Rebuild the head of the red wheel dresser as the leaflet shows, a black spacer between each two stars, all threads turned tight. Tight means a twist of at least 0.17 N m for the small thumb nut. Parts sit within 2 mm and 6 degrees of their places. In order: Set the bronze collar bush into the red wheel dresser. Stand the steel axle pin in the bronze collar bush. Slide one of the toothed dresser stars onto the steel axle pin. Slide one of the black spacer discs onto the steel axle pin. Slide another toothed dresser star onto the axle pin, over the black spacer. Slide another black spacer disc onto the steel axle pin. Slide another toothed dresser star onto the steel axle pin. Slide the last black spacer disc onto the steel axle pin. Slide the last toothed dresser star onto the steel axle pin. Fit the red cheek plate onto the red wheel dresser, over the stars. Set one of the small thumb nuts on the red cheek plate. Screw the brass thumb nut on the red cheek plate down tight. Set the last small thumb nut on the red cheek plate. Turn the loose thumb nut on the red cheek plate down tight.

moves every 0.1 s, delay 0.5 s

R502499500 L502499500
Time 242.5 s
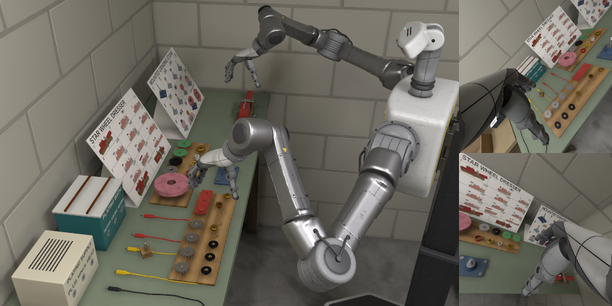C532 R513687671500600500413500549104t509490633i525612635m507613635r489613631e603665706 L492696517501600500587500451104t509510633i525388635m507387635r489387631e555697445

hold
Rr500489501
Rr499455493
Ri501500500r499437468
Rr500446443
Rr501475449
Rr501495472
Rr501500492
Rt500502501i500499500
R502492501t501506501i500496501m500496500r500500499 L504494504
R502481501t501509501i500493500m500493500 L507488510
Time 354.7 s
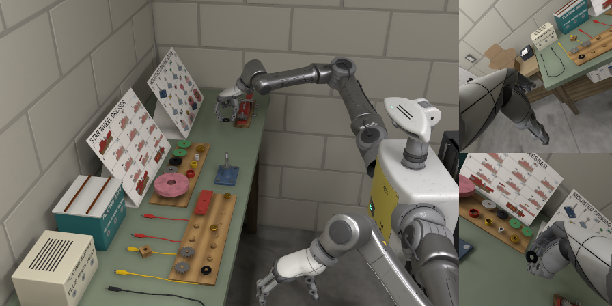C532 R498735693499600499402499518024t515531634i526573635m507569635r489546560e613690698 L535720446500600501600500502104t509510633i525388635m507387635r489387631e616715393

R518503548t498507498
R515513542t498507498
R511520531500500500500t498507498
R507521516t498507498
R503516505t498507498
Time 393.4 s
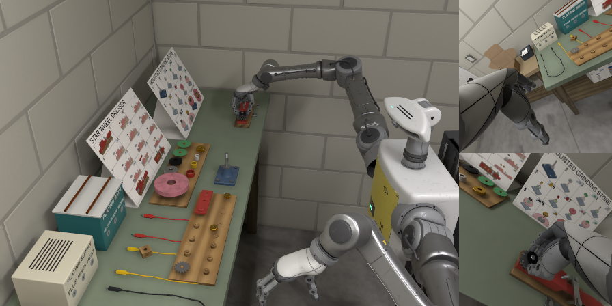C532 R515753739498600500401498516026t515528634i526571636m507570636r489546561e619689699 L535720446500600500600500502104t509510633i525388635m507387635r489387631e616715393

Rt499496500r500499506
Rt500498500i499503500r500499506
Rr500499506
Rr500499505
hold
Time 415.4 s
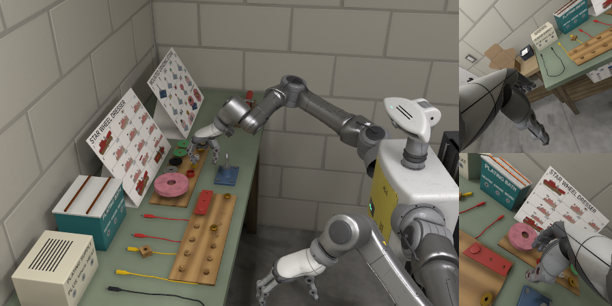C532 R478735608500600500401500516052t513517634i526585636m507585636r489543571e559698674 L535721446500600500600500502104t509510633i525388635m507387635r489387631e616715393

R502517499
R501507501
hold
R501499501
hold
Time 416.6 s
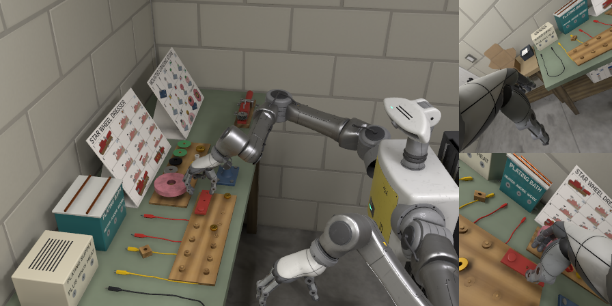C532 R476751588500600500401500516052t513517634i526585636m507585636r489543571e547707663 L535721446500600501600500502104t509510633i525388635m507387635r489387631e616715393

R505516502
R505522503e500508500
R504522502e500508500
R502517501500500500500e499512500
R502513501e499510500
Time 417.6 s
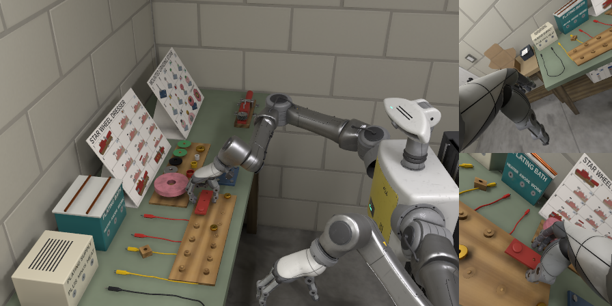C532 R478763589500600500401500516052t513517634i526585636m507585636r489543571e548712664 L535720446500600500600500502104t509510633i525388635m507387635r489387631e616715393

hold
Rt501504500i500494500m500494500
Rt501504500i500494500m500494500
Ri500497500m500498500
Rt501504500i500500499m500500499
Rt500505499i499495499m500496498
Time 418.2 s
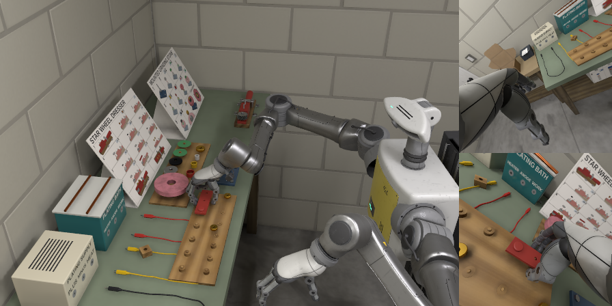C532 R478763590500600500401500516044t514520634i526581636m507581636r489543571e548713664 L535721446500600501600500502104t509510633i525388635m507387635r489387631e616715393

Rt501515497i499489498m500490497r500500497
Rt502525493i498484496m499485495
Rt502527492i498484496m499485495r500500497
Rt502528492i498484496m499485495r500500497
Rt502527492r500500497
Rt502527492r500500497
Rt502527492r500501497
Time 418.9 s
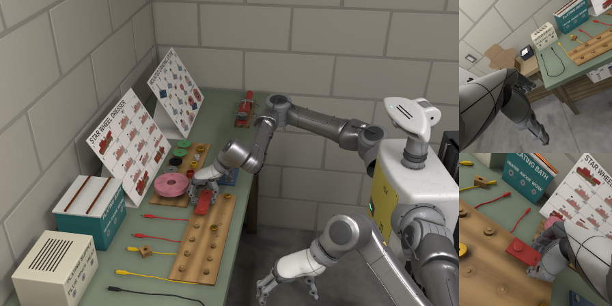C532 R478763590500600500401500516036t514525634i526577636m507577635r489543571e548713664 L535721446500600500600500502104t509510633i525388635m507387635r489387631e616715393

R502494501t502527492r500501497
R502484502t502527492r500501497
R503471507t502527492r500501497
R505461514t502528492
R506455522t502528491r500501499
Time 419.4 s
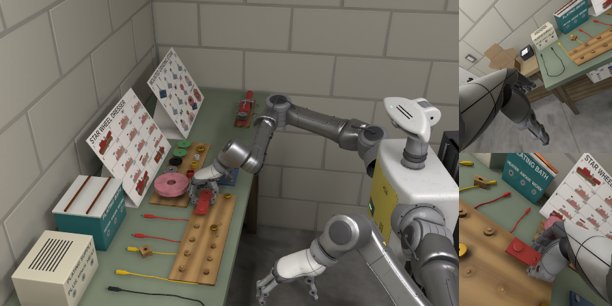C532 R478764590500600500401500516034t514525634i526576636m507576635r489543566e548713664 L535721446500600500600500502104t509510633i525388635m507387635r489387631e616715393

R507454530t502528491r500502499
R506460539t502528491e524476520
R506470547t502528492
R505481553t502528492
R504490557t501528492
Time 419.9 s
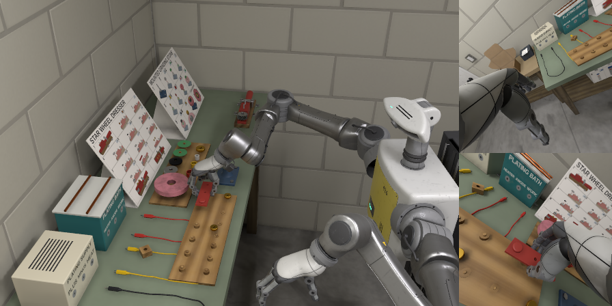C532 R479753592500600500401500516034t514525634i526575636m507575635r489545561e550708666 L535721446500600501600500502104t509510633i525388635m507387635r489387631e616715393

R504496557500501500500t501528491
R504498557t501528491
R504498556t501528491m500486496e532495518
R505498557t501528491
R507497556t501528491
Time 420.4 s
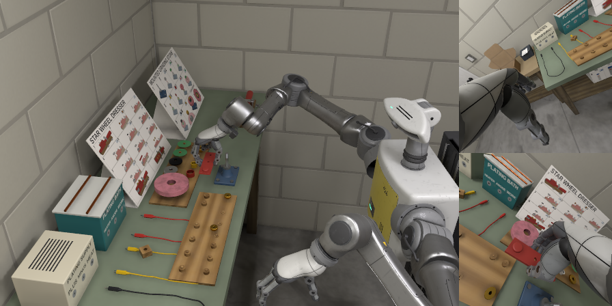C532 R481736614500600500401500516034t514525634i526575636m507575635r489547560e564698679 L535721446500600501600500502104t509510633i525388635m507387635r489387631e616715393

R509498556t501528492m499486495
R511498555t501528492
R512498555t501528492
R514498555t501528491
R516498554t501528491
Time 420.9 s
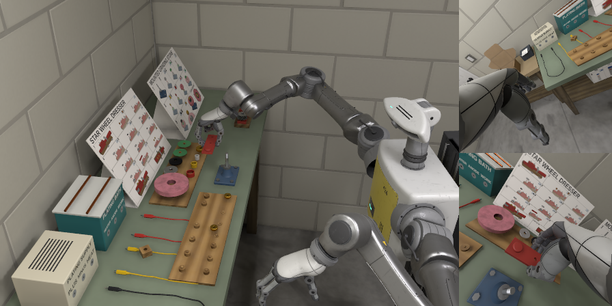C532 R482735644500600500401500516034t514525634i526575636m507575636r489547560e582696690 L535720446500600501600500502104t509510633i525388635m507387635r489387631e616715393

R518498554t501528491
R519497553t501528492
R520498552t501528492
R522498551t501528492
R523498551t501528491
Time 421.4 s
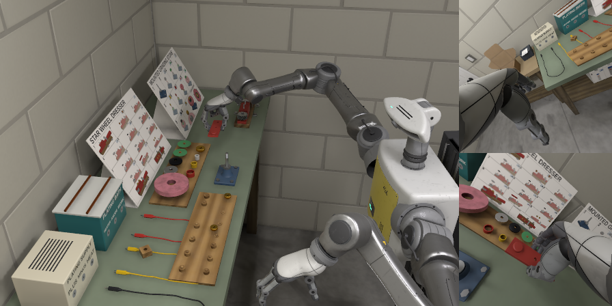C532 R487735675500600500401500516034t514525634i526575636m507575636r489547560e598694696 L535720446500600501600500502104t509510633i525388635m507387635r489387631e616715393

R524497551t501528491
R524497551t501528491
R524497551t501528491
R524498550t501528492
R525498550t501528492
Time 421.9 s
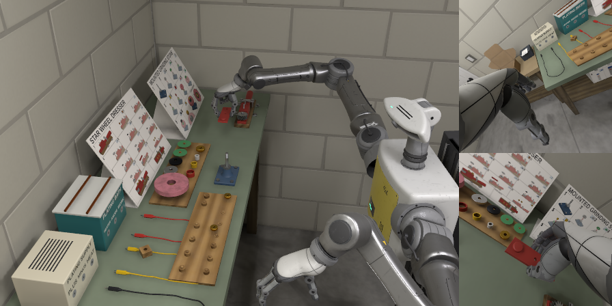C532 R497736703500600500401500516034t514525634i526575636m507575636r489547560e611691698 L535720446500600500600500502104t509510633i525388635m507387635r489387631e616715393

R523503547t501528492
R520513540500501499500t501528491
R514520527t501528491
R507521513t500528491
R503515503501500500500t500528491
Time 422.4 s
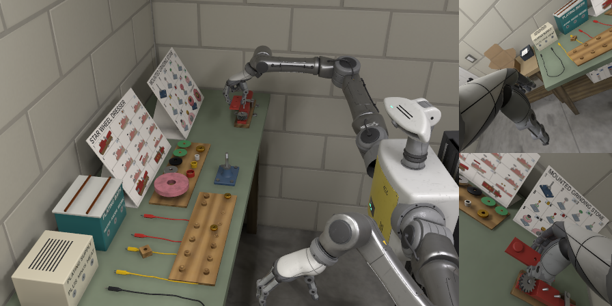C532 R509735732500600500401500516034t514525634i526575636m507575636r489547560e616689698 L535720446500600500600500502104t509510633i525388635m507387635r489387631e616715393

R501505498t500528491
R502499498t500528492
Rt500528492
Rt500528492
Rt500528491
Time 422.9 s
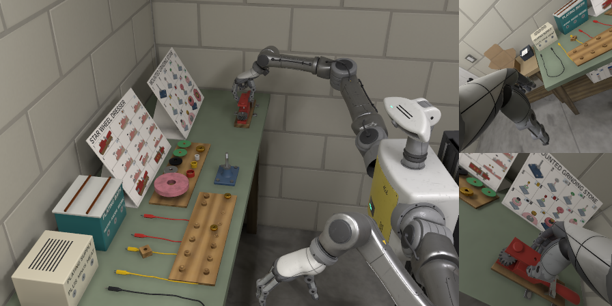C532 R517744750501600499401501517034t514525634i526575636m507575636r489547560e614692699 L535720447500600500600500502104t509510633i525388635m507387635r489387631e616715393

R500497498t500528491
R500496497t500528491
R500496496t500528491
Rt500528491
Rt500528492
Rt500528492
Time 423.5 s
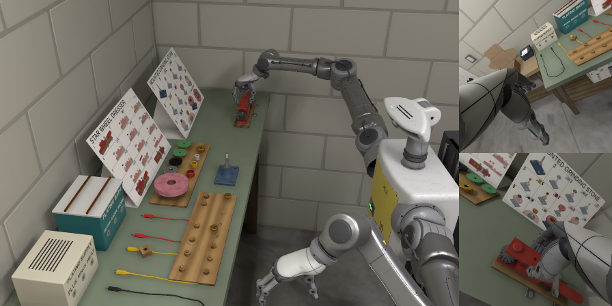C532 R517746750501600500401501517034t514525634i526575636m507575636r489547560e614692699 L535720446500600500600500502104t509510633i525388635m507387635r489387631e616715393

Rt500528491
R501500499t500528491
R501502499501499501500t500528491
R502503499t500528491
R502502499t500528491
R501501499t500528492
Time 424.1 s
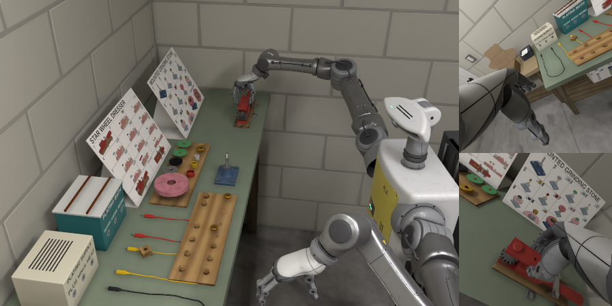C532 R517745749500600500401501517034t514525634i526575636m507575636r489547560e614692699 L535720446500600500600500502104t509510633i525388635m507387635r489387631e616715393

Rt500528492
Rt500528491
Rt500528491
Rt500528491
R501500498t499528491
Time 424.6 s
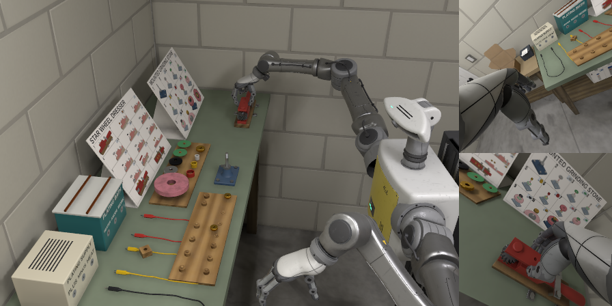C532 R517748750500600500401500516034t514525634i526575636m507575636r489547560e615692699 L535720446500600500600500502104t509510633i525388635m507387635r489387631e616715393

R501505498t499528491
R501507499t499528491
R501505499t499528491
R501502499t499528491
R502501499t499528491
R502500499t499528491
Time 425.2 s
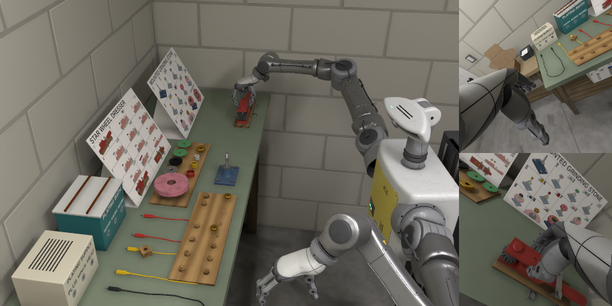C532 R517749749500600500401500516034t514525634i526575636m507575636r489547560e615692699 L535720446500600500600500502104t509510633i525388635m507387635r489387631e616715393

Rt499528491
R501498499t499528491
Rt499528491
Rt499527492i499486496
R501498499t499513497i499493499m500493498
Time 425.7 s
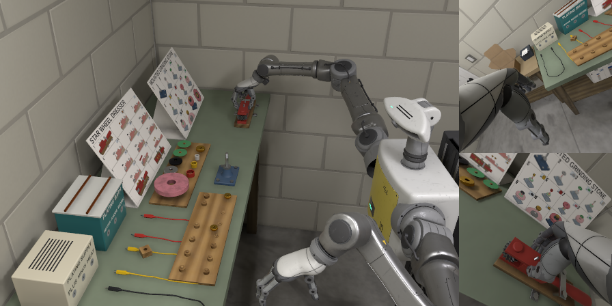C532 R517752750500600500401500516034t514525634i526575636m507575636r489547560e614693699 L535720446500600500600500502104t509510633i525388635m507387635r489387631e616715393

Rt500499500i499500500m500500501
Ri500501500m500501500
Ri500501500
Rt500500499i500501500m500501499
Rt500499500i500501500m500501500
R501499499t499496500i500506500m500506500r500499501
Rt499493500i500508499m500508499r500498505
Rt499495500r500497507
Ri500503500m500503500r500497507
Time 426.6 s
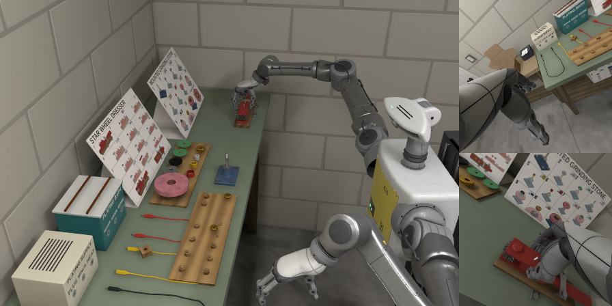C532 R517752750500600500401500516039t514522634i526577636m507577636r489547560e614693699 L535720446500600500600500502104t509510633i525388635m507387635r489387631e616715393

Rt500500501r500499506
Rt500501500r500500504
Rt500501500
hold
Rr500500501
hold
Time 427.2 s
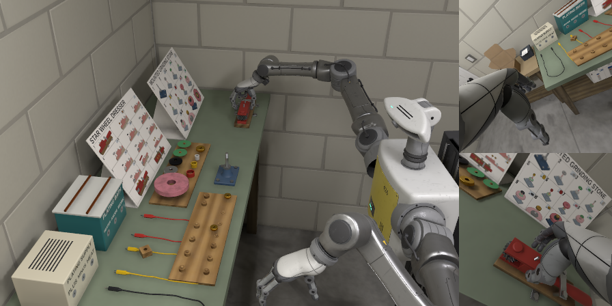C532 R517752749500600500401500516053t513516634i526585635m507585635r489543568e614693699 L535720446500600500600500502104t509510633i525388635m507387635r489387631e616715393

hold
R501491499
R501480499i500499500m500499500
R501469494t501504500i500496500m500495500
R499461485i500494500m500494500
R498465472500498500500t501504501i500494500m500494500
R496478459500494500500t501504501i500494500m500494500
R494490450500489500500t501504500
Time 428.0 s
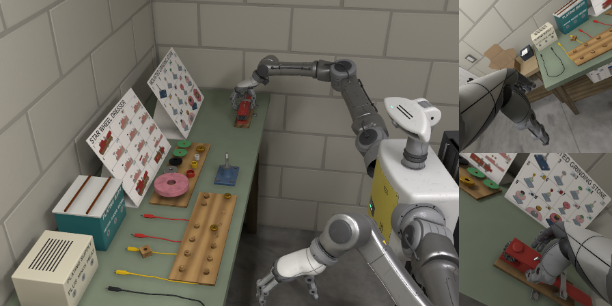C532 R516751749500600500401500516052t513517634i526585636m507585636r489544571e614693699 L535720446500600500600500502104t509510633i525388635m507387635r489387631e616715393

R493495446500486500500t500501500i500498500m500499500
R493498444499486500500t501508498i500495499m500496498r500500499
R493499444499486500500t500502500i500499500m500500499r500499500
R493500444499487500500
R492500443499487500500r500500501
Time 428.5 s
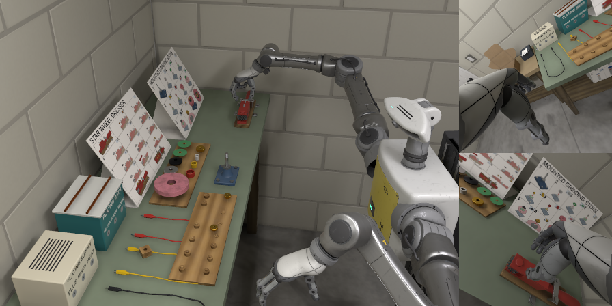C532 R515736738500600501401500512040t514521635i526578636m507578636r489544571e619688698 L535720446500600500600500502104t509510633i525388635m507387635r489387631e616715393

R492499443498487500500
R493500443499486500500m500500501
R493500443499486500500
R493500443499487500500
R493499443499487500500
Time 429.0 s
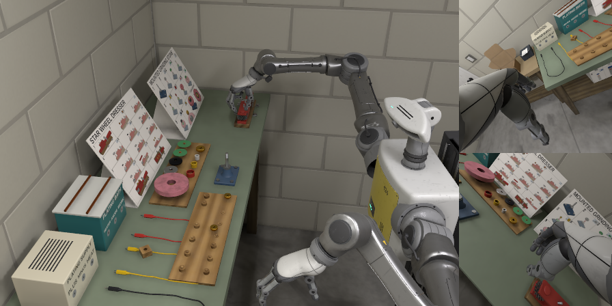C532 R512735709500600502401500488032t515527634i526574636m507575635r489543571e623685697 L535720446500600500600500502104t509510633i525388635m507387635r489387631e616715393

R493499444499487500500
R493499444499488500500e474507499
R493500444499488500500
R493499444499488500500
R494500444499487500500
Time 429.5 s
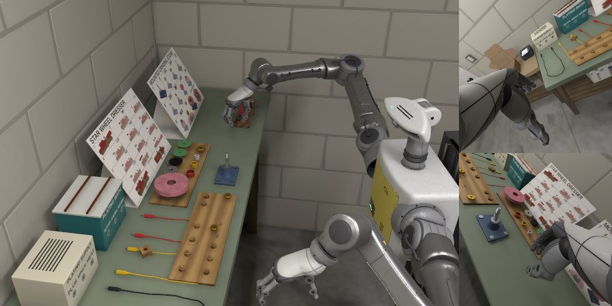C532 R508735679500600501407500464033t514526634i526575636m507575636r489543572e618687698 L535720446500600500600500502104t509510633i525388635m507387635r489387631e616715393

R493499445499488500500
R493499445500488500500
R494499444499488500500
R494499444499488500500
R494502448499487500500
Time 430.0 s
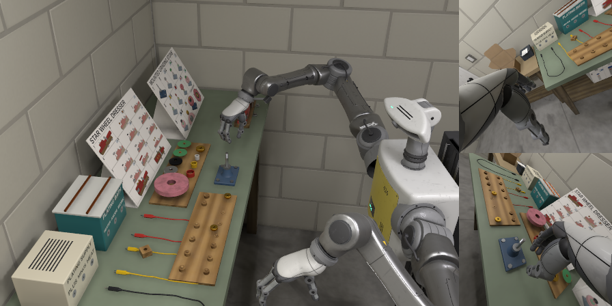C532 R504735649500600501417500444033t514526634i526575636m507575636r489543572e605692697 L535720446500600500600500502104t509510633i525388635m507387635r489387631e616715393

R495508454500486500500e463510483
R496518463500489501500e472510486
R497530472
R499534482
R500529493
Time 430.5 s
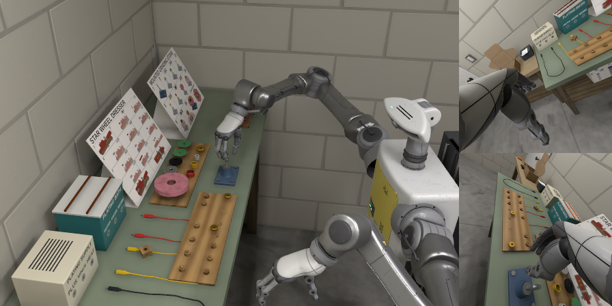C532 R500735619500600500432500427033t514526634i526575636m507575636r489543572e584698692 L535721446500600500600500502104t509510633i525388635m507387635r489387631e616715393

R501518499
R502507501
hold
hold
hold
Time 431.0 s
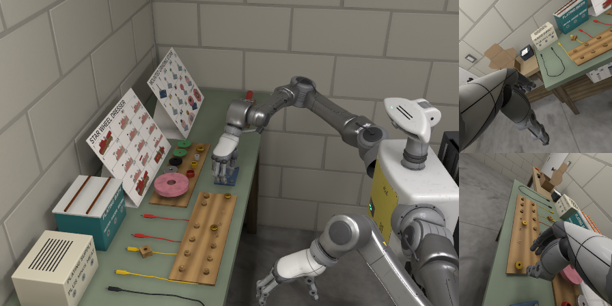C532 R498747600500600501444501417033t514526634i526575636m507575636r489543572e571704685 L535721446500600500600500502104t509510633i525388635m507387635r489387631e616715393

hold
hold
R501500502
R501500503
hold
hold
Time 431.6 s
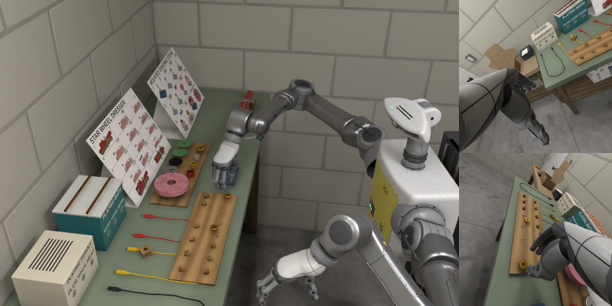C532 R498752600500600501443500418033t514526634i526575636m507575636r489543572e571707685 L535721446500600500600500502104t509510633i525388635m507387635r489387631e616715393

hold
R503507500500497502500
R505515499501494503500
R505520500502494504500
R504521500501495504500
R502519500
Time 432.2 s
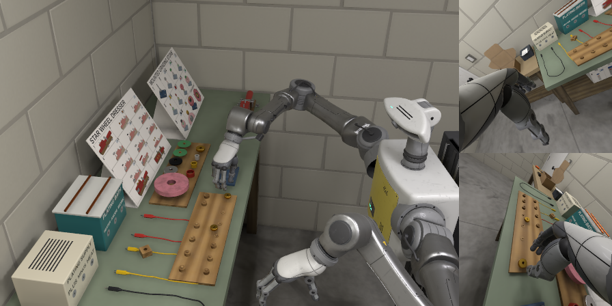C532 R498752600500600501443500418033t514526634i526575636m507575636r489543572e571707686 L535721446500600500600500502104t509510633i525388635m507387635r489387631e616715393

R501514501500499501500
R501507501
R501502500
hold
Rt500503500i500497500m500498500
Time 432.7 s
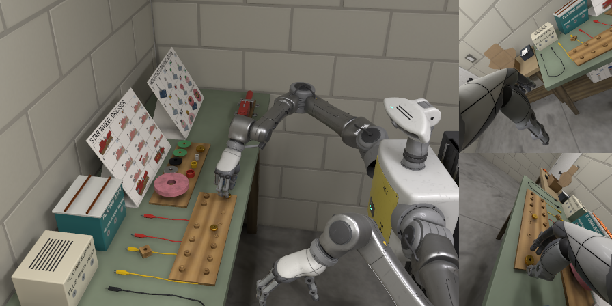C532 R499761600494600502451499413033t514526634i526575636m507575636r489543572e572711687 L535721446500600500600500502104t509510633i525388635m507387635r489387631e616715393

Rt501506500i500494500m500494500
Ri500494500
Rt501505500i500494500m500494500
Rt501504500i500494500m500494500
Rt501504500i500494500m500494500
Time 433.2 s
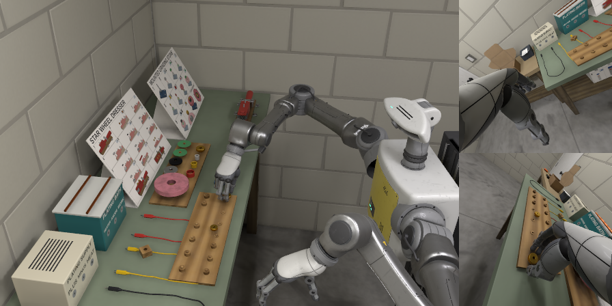C532 R499764600494600502451499413033t514526634i526575636m507575636r489543572e572713687 L535721446500600500600500502104t509510633i525388635m507387635r489387631e616715393

Rt500501499i500498499m500499499
Rt501506498i499497498m500498498r500500499
Rt501511497i499496498m499497498r500500497
Rt501513496i499495498m499495498
Rt501512497r500500497
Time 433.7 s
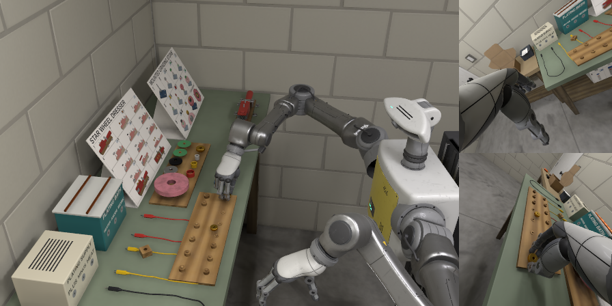C532 R499764600494600502451499413018t515532635i526566636m507567636r489543572e572713687 L535721446500600500600500502104t509510633i525388635m507387635r489387631e616715393

Rt501511497i499494498m500495498r500500497
Rt500510497r500500497
Rt500510497r500500497
Rt500510497r500500497
R501498501t500510497r500501497
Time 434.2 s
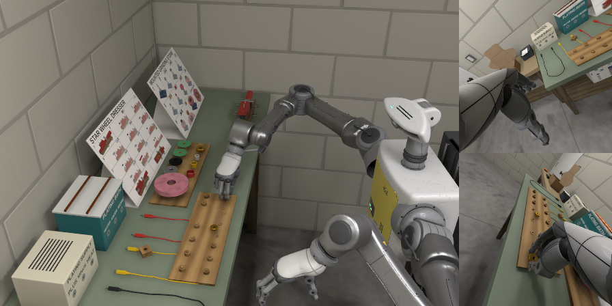C532 R499764600494600502451499413016t516534634i526566635m506567635r489543569e572713687 L535721446500600500600500502104t509510633i525388635m507387635r489387631e616715393

R501489502t500510497r500501497
R501479503t500510497r500501497
R502468510t500510497r500501498
R503461517t500510497
R505457525t500510497r500502499
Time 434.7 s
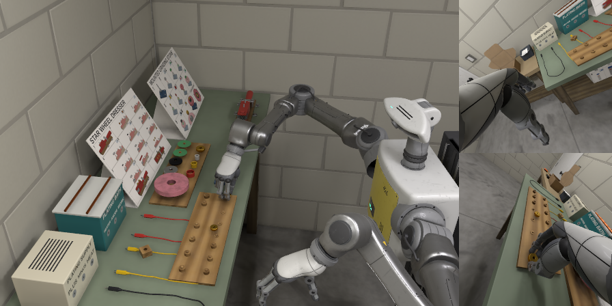C532 R499764600494600502451499413016t516534634i526566635m507567635r489544564e572713687 L535721446500600500600500502104t509510633i525388635m507387635r489387631e616715393

R505457532t500510497e519477507
R506465541500503499500t500510497e525478509
R507475548500506498500t500510497
R508485553499508498500t500510497
R508493555499509498500t500510497
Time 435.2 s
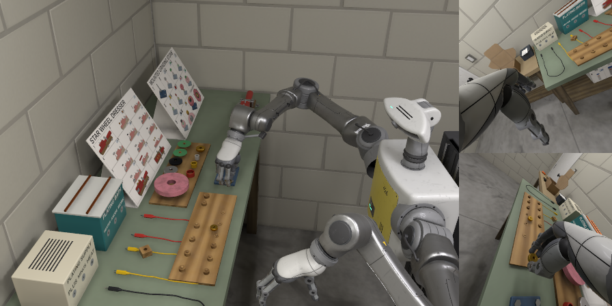C532 R500747607493600502451498413016t516534634i526566635m507567635r489546561e577704689 L535721446500600500600500502104t509510633i525388635m507387635r489387631e616715393

R508497556500509498500t500510497
R508499556500509498500t500510497
R508500555499509498500t500510497
R508499555500509498500t500510497
R508499555500509498500t500510497
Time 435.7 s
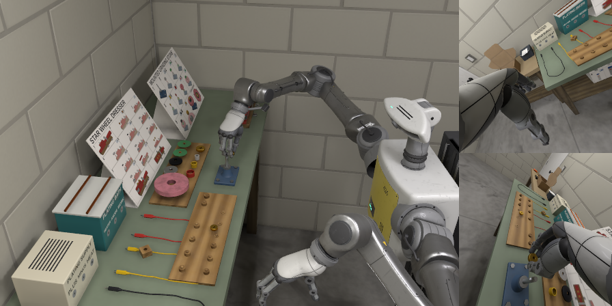C532 R502736630495600501443498418016t516534634i526566635m507567635r489547560e590697694 L535721446500600501600500502104t509510633i525388635m507387635r489387631e616715393

R508499555500509499500t500510497
R508499555500508499500t499510497
R509499554501508500500t499510497
R509499554501508501500t499510497
R509499554501508501500t499510497
